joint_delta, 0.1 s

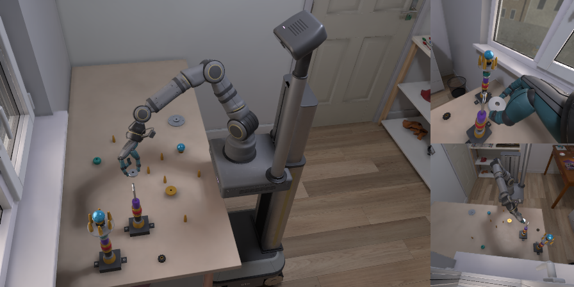R joints 48 32 63 100 12 34 -16, 520 157 300, -20 47 -86, 92 38 -1, 18, tips 13 18 104, 12 59 105, 5 38 53. Torso joints 574. Base. Camera 467 1190 1453, -17 -69 -70, -98 19 5

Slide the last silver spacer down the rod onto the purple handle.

R429502464446480512542485t500510498i502490498m500500500 B500500500
